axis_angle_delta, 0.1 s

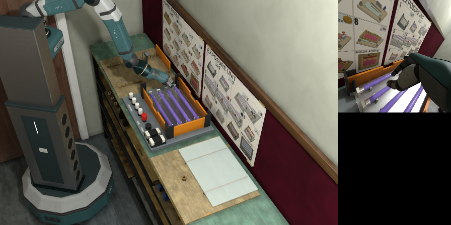R 96 -639 948, 34 -37 -86, -44 -87 20, 7, tips 15 31 125, 15 63 126, 7 43 74. Base. Camera -1446 -933 2225, 72 14 -68, 19 -98 0

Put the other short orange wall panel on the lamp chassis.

position: 5.4 2.4 0.0; rotation: -0.04 0.47 0.88 9.1; index: 0.0 -0.1 -0.1; middle: 0.0 0.0 0.0
base: 0.0 0.0 0.0
